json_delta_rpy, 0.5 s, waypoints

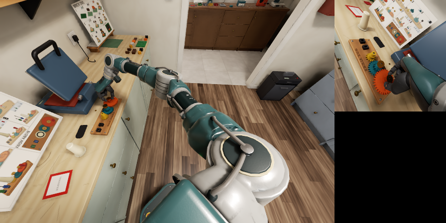R 697 -109 66, 1 1 -100, 24 97 1, 11, tips 15 28 125, 15 64 126, 6 43 74, -10 40 66, -21 39 60. Base. Camera 111 -52 574, 45 -40 -80, -66 -75 0

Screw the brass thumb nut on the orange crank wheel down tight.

{"arm": {"position": {"x": 0.3, "y": -1.2, "z": -0.2}, "rotation": {"roll": -0.4, "pitch": 0.3, "yaw": -34.7}, "grip": 0.00, "thumb": {"thumb_x": 1.5, "thumb_y": 15.3, "thumb_z": -4.8}, "index": {"index_x": 2.1, "index_y": -16.2, "index_z": -5.6}, "middle": {"middle_x": 0.1, "middle_y": 0.2, "middle_z": -4.7}, "ring": {"ring_x": 0.0, "ring_y": 0.4, "ring_z": -5.2}, "little": {"little_x": 0.9, "little_y": 0.9, "little_z": -4.9}}, "base": {"forward": -0.1, "left": 0.0, "turn_left": 0.0}}
